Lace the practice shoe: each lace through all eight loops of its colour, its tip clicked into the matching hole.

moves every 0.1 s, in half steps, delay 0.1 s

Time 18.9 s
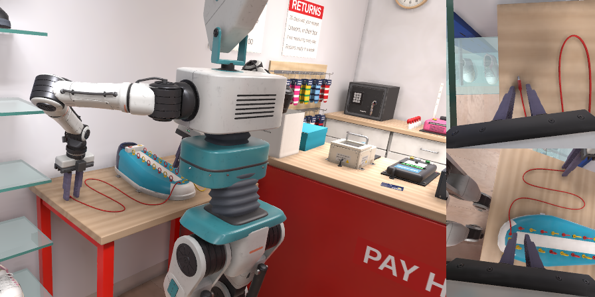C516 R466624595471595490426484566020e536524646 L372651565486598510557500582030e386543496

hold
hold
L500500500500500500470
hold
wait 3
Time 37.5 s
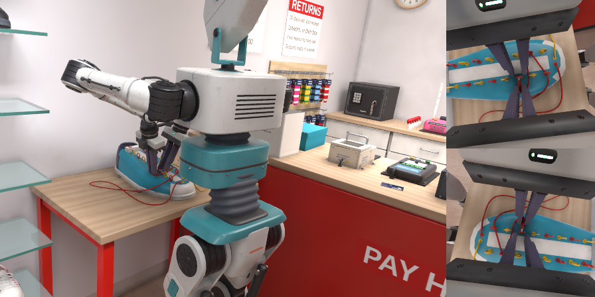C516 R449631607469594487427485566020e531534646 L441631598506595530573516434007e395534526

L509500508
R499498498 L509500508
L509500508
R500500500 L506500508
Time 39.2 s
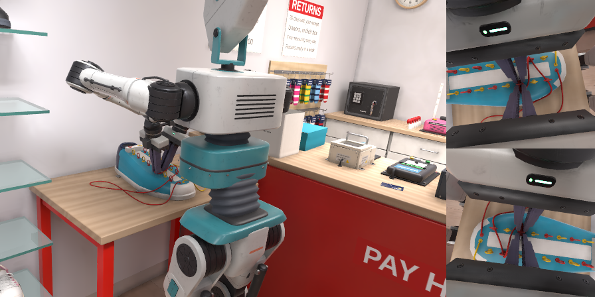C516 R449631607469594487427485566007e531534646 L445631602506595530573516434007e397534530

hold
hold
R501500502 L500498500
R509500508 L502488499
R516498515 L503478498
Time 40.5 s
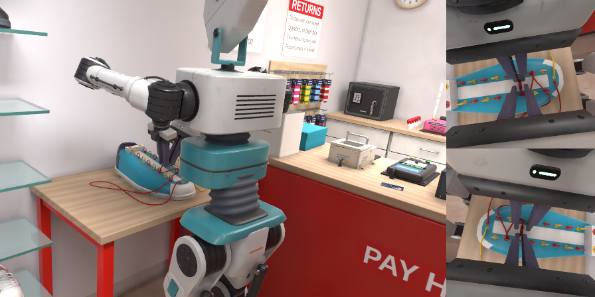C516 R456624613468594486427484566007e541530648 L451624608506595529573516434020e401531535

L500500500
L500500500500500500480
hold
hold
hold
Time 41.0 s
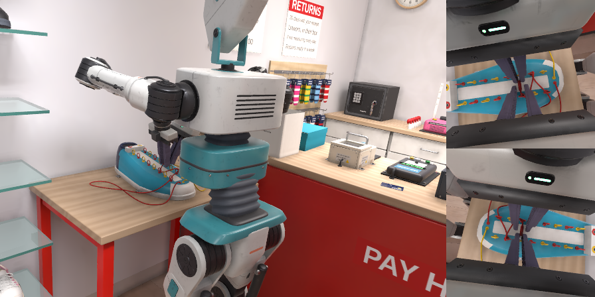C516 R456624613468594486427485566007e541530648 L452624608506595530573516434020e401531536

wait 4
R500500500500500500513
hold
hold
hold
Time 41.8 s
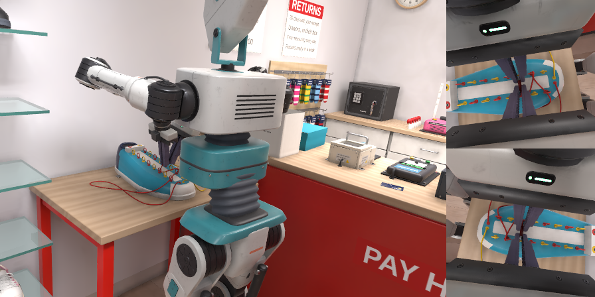C516 R456624613468594486427485566007e541530648 L452624608506595530573516434007e401531536

hold
hold
R499500508 L494500505
R496498531498498501500 L477498512498498501500
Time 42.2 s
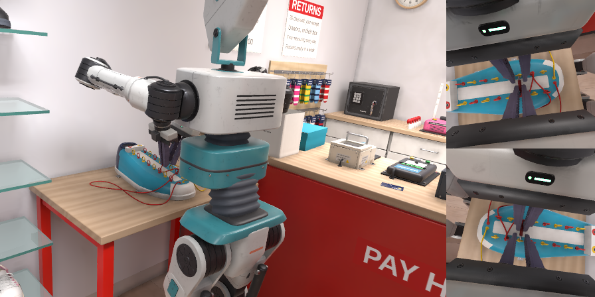C516 R456624613468594486427485566020e541530648 L452624608506595530573516434007e401531536

R491498549497498502500 L466498521497498502500e501496502
R490502550495500504500 L466506525495500504500e507498510
R487508540496500505500 L472514523496500505500
R490518523496500505500 L484518515496498505500
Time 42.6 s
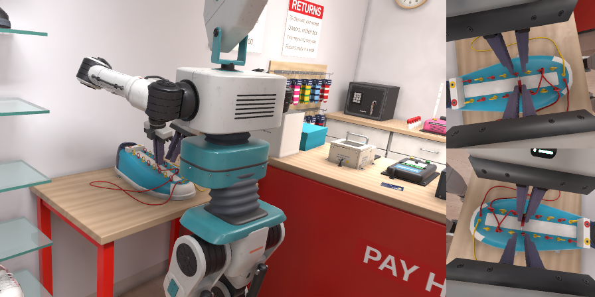C516 R454624623466593484426485566020e544532649 L445625612504596527573516434007e402531537

R493524508496500505500 L493516508
R497522502 L500512507498500504500
R497516500497498502500 L507506510495500504500
R497508500495498504500 L510502510495498504500
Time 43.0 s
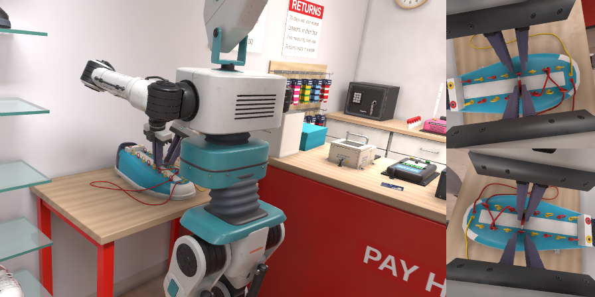C516 R453629625464591481427484566020e545537649 L444628614501597524573516434007e404533540

L509502508
R500500500500500503500 L504500505500500503500
hold
hold
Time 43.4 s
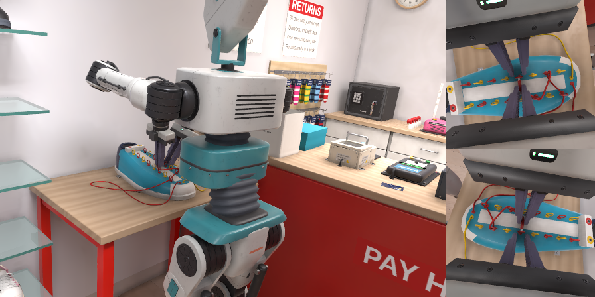C516 R453629625462590479426484566020e546538649 L445629616499597523573516434007e407534543

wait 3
R499500498 L502500503
L506502508
R500500500 L507502510
L506502508
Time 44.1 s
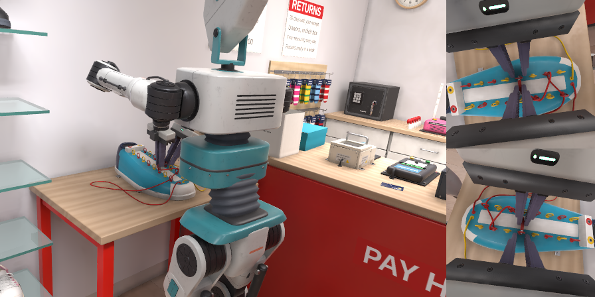C516 R453630624462590479427484566020e546539649 L446629616499597523573516434007e408534544

L509500508
L509500508
L507502510
L505502506
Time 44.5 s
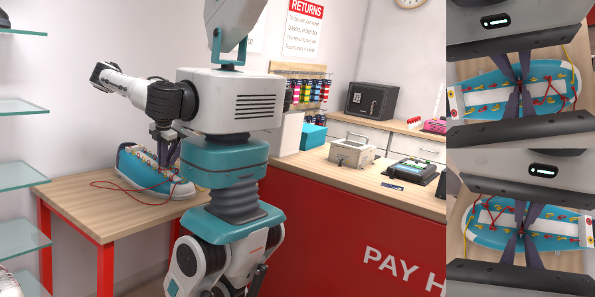C516 R453630624462590479426484566020e546539649 L447629618499597523573516434007e409534546

hold
hold
R500500500499500498480
hold
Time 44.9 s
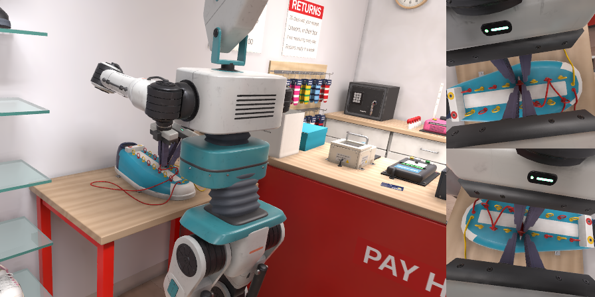C516 R453630625462590479426484566020e546539649 L448629619499597523573516434007e410535546

hold
hold
hold
hold
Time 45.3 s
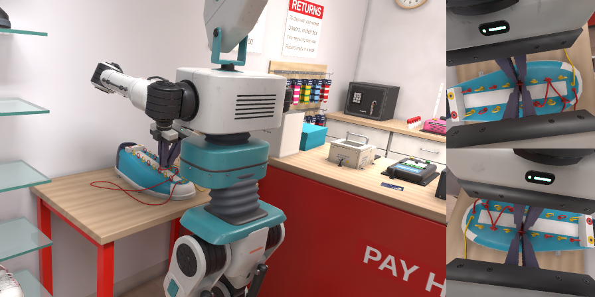C516 R453630625462590479426485566007e546539649 L448629619499597523573516434007e410535546

hold
hold
L500500500500500500513
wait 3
R501500502 L500496500
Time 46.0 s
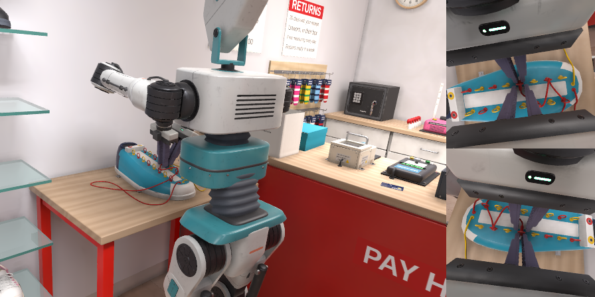C516 R453630625462590479426485566007e546539649 L448629619499597523573516434020e410535546

R509500508 L502488499502500496500
R515500516 L503478498504502495500
R518498521 L504470499505502496500
R522492523 L512470506505500496500e500480497
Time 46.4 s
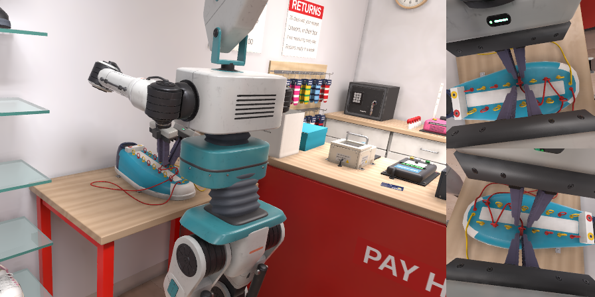C516 R455629627462590479426485566007e548539649 L448626619501597525573516434020e408534545

R524476522505502496500e517476500 L525482524505500496500
R522466516510502493500 L534494535505502496500
R517470512511502492500 L530502533505502496500
R510482507508502491500 L520508523504500495500
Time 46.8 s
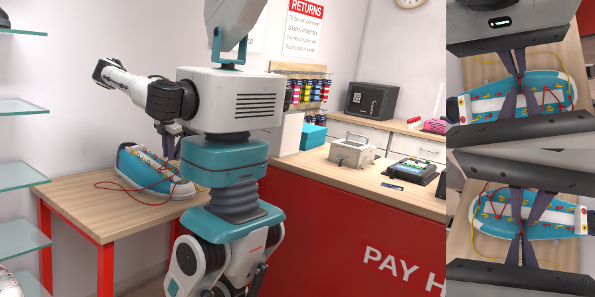C516 R460624631465592484427484566007e552535649 L454622624504596528573516434020e410532547

R505490504 L510504513
hold
R500500500500500500500
L500500500501500502480
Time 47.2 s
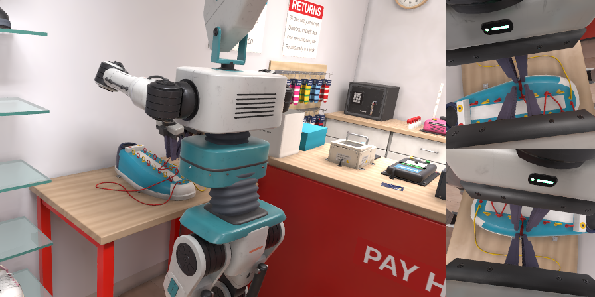C516 R461623632468594486426485566007e552532649 L456623626506595529574516434020e412534548

R500500500
hold
hold
hold
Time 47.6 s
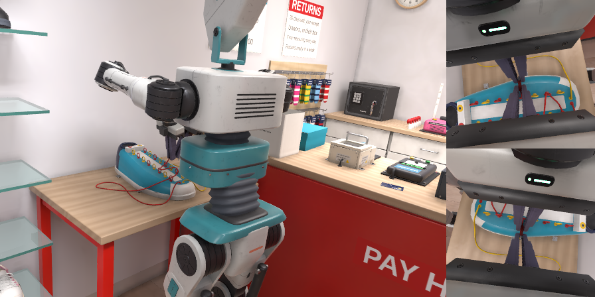C516 R461623632468594487427484566007e552532649 L456623626505595530574516434008e412534548

hold
hold
hold
R500500500500500500513
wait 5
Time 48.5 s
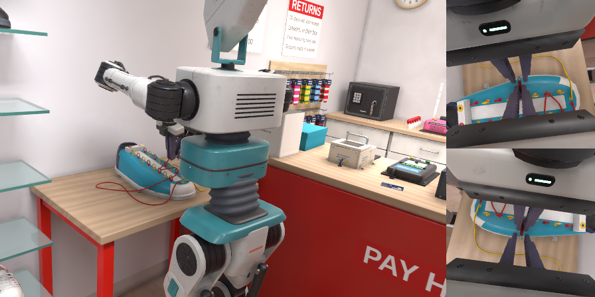C516 R461623632468594487427484566020e552532649 L456623626505595530573517434007e412534548

L498494497
L490474487501500502500
L480450477504500502500
L470428470505500504500
L465414464505500506500
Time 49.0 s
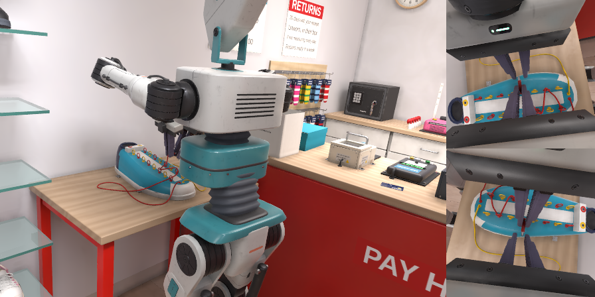C516 R461623632468594487427484566020e552532649 L453618624504595531573518435007e409530545

L463410460506500508500e474440445
L463412460506500508500e477444442
L461412462505500506500e479450441
L462412463505500506500e482454439
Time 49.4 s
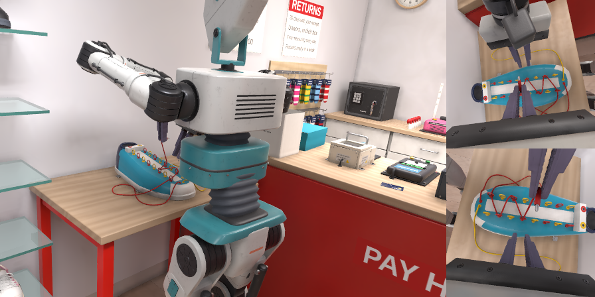C516 R461623632468594486427485566020e552533649 L446599615499593536572526436007e402518532

L464414462505500506500e485460439
L463414460505500506500e488464437
L463414460506500508500e491466437
L463414460506500508500e493470438
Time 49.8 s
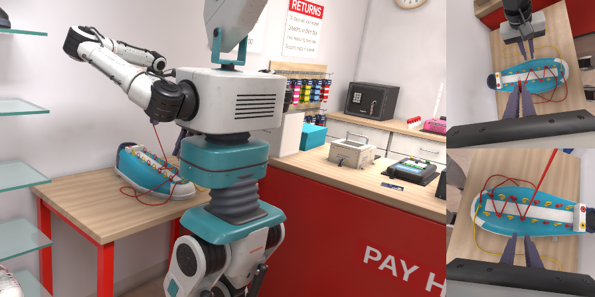C516 R461623632468594486427484566020e552532649 L437579607495591540571532437007e399509518

L463414460505500506500e496474438
L461414462505500506500e497478440
L464414462506500508500e500480443
L464414462506500508500e502484446
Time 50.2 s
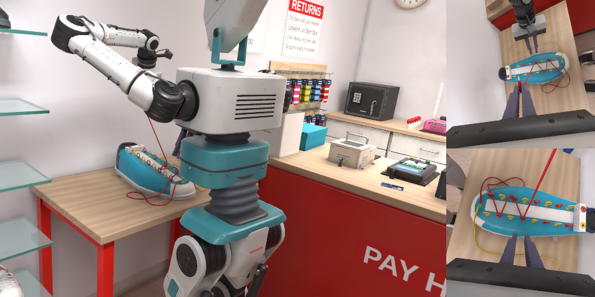C516 R461623632468594486427484566020e552532649 L429560598491589545569538438007e397503504

L462416463505500506500e503486448
L461414462505500506500
L463414460506498508500
L464416462506498508500
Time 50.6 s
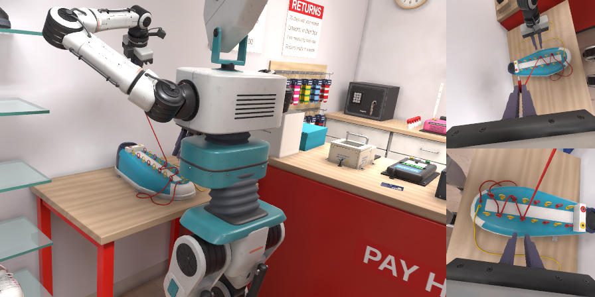C516 R461623632468594486427484566020e552532649 L421541590486586549566545440007e397500491

L462414463506500508500
L462416463505500506500e511488464
L461414462506498508500
L465418464506500508500
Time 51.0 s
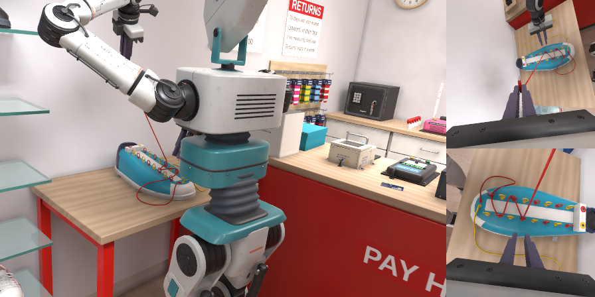C516 R461623632468594486427484566020e552532649 L413523581482583553564551442007e399499483

L472430469505500506500
L478450477504498505500
L489474488
hold
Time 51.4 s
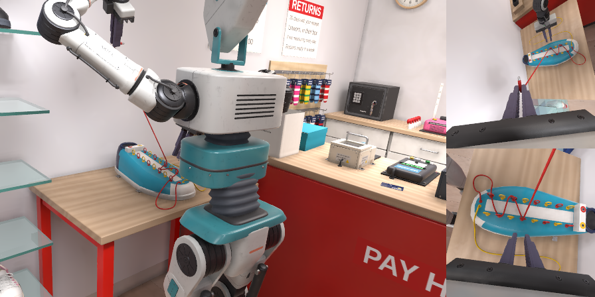C516 R461623632468594487427484566020e552532649 L407507575478580556562556445007e401497479

hold
hold
L500528500499500498500
L500558500495500496500e489520488
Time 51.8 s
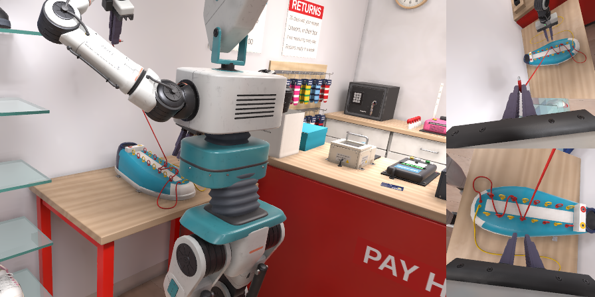C516 R461623632468594487427484566020e552532649 L406506574477580556562556445007e401497479

L498582501491500492500e485528486
L500598500490500487500e482536489
L500604500490502487500e480540490
L500604500492502489500e481538492
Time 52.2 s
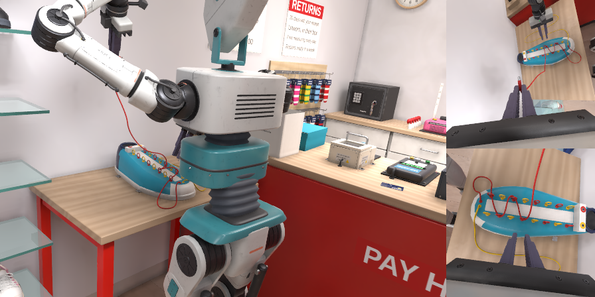C516 R461623632468594487427484566020e552532649 L406523574482584552565550442007e398503477

L502604499490500490500e484536495
L502604499490500490500e486534495
L502602499490500490500
L502602496490500487500
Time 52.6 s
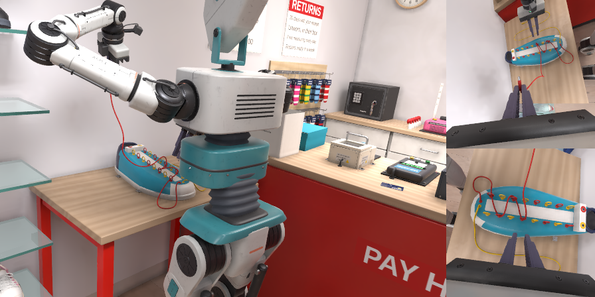C516 R461623632468594487427484566020e552532649 L406547574489588546568540439007e394511475

L504602495492500489500
L507602492491500492500
L507602490491500492500e492528496
L509602488493500490500e495524496
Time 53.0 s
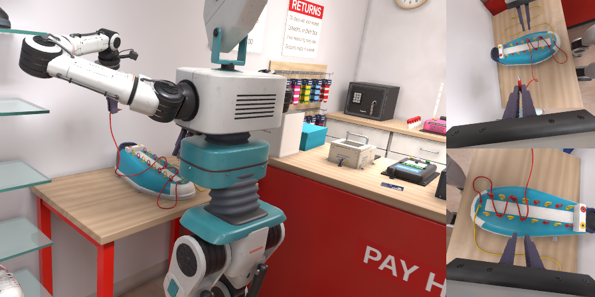C516 R461623632468594487427484566020e552532649 L407570573497592539571530436007e391520475

L511600492493500490500e492528503
L513600498491500492500
L516598511492500493500
R497500500 L519594526495500494500
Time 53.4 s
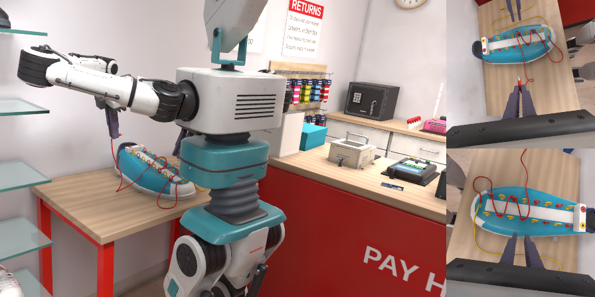C516 R461623632468594487427484566020e552532649 L410593571503594533573520434007e389526476

R484498492 L523584545496500495500
R468498484 L527574562e493516585
R452496476 L529562576e501510599
R443494470 L531554582
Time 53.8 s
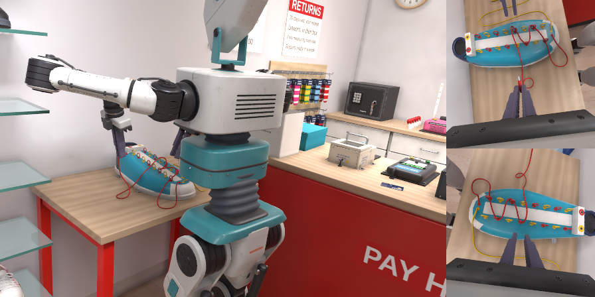C516 R457622630468594487426484566020e548532649 L415612581507595530573515434007e387531492

R439492468e434494489 L531550584
R440496470e434490485 L531546584
R441506471e435502483 L527536572
R448518474503500500500e444514485 L523524558
